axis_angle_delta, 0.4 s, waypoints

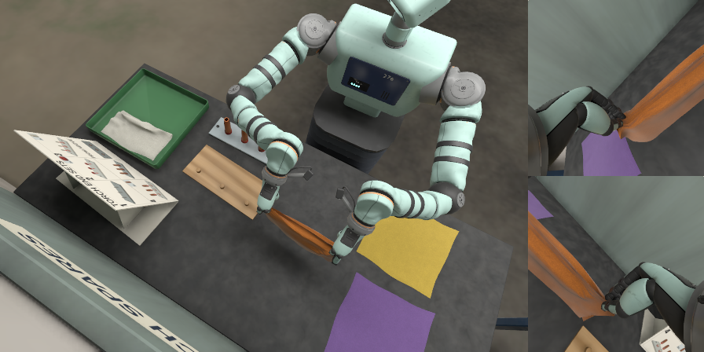R 588 -104 202, 0 0 -100, 100 -3 0, 0, tips 13 23 105, 17 35 103, 3 36 104. L 600 110 202, 0 -1 -100, -100 3 0, 0, tips 9 -39 102, 18 -44 105, 3 -51 104. Base. Camera 848 11 1028, -38 -19 -91, -48 88 2

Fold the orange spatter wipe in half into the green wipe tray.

right position: 0.1 0.3 0.0; rotation: 0.25 -0.15 -0.96 0.2; thumb: 0.2 2.9 -1.1; index: -0.2 -1.3 -0.8; middle: 0.1 -0.6 -0.4
left position: 0.1 0.3 0.0; rotation: 0.13 0.57 -0.81 0.3; thumb: 0.6 -2.0 -1.0; index: -0.2 1.8 -0.9; middle: 0.1 0.7 -0.3
base: -0.4 -1.9 0.0
